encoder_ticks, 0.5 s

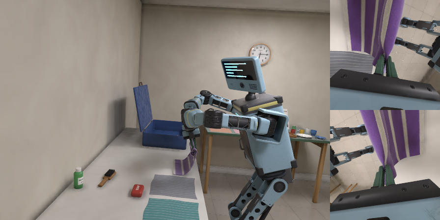R joints 127 22 -116 96 -60 76 -28, 436 -95 180, -27 0 -96, 96 1 -27, 6. L joints 117 24 -103 96 111 -85 -20, 428 82 180, -28 -1 -96, -96 -2 28, 8. Torso joints 461. Base. Camera 515 1604 662, 8 -98 -16, -99 -9 6
3490,2298,724,3136,1361,2914,1733,6,3374,2320,880,3139,3313,1083,1818,8,461,0,0,2048

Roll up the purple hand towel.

3572,2303,759,3111,1331,2941,1731,0,3463,2316,911,3116,3284,1057,1814,0,462,0,0,2048
